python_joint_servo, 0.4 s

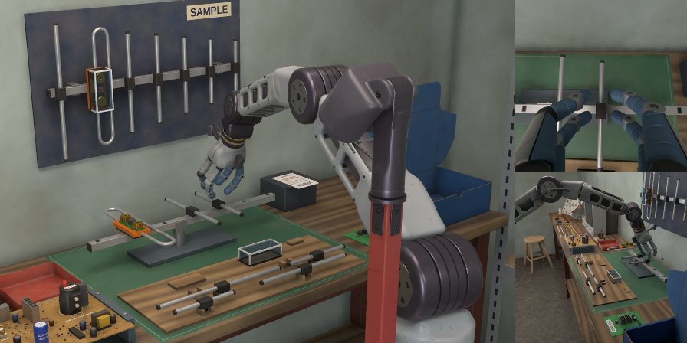R joints 14 53 60 10 43 69, 1126 -166 135, 44 1 -90, 3 -100 0, 27, tips 18 -21 147, 18 21 147, -18 22 146, -18 -23 146. Torso joints 318. Base. Camera -452 968 806, 74 -60 -31, -63 -78 0
arm.servo_j([0.236, 0.917, 1.040, 0.172, 0.745, 1.201])
arm.gripper.move(0.027)
arm.move_thumb(0.018, -0.021, 0.147)
arm.move_index(0.018, 0.021, 0.147)
arm.move_middle(-0.018, 0.022, 0.146)
arm.move_ring(-0.018, -0.023, 0.146)
torso.move(0.318)
base.move(0.000, 0.000, 0.000)

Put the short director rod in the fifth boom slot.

arm.servo_j([0.341, 0.776, 1.280, 0.440, 0.795, 0.544])
arm.gripper.move(0.024)
arm.move_thumb(0.018, -0.020, 0.147)
arm.move_middle(-0.018, 0.021, 0.146)
arm.move_ring(-0.018, -0.021, 0.146)
